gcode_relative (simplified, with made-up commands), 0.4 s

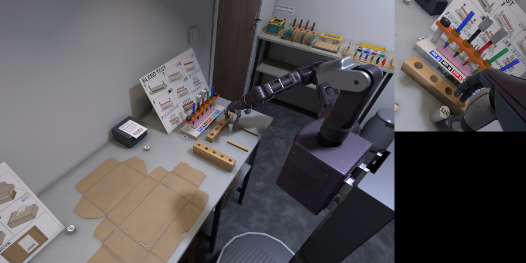R 502 -154 85, 0 0 -100, 96 28 0, 31, tips 12 18 105, 20 61 105, 5 61 105, -8 34 55, -18 33 49. Base. Camera -57 574 843, 54 -49 -69, -65 -76 3

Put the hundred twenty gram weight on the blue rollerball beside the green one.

G91 G1 X0.0 Y-0.2 Z-7.3
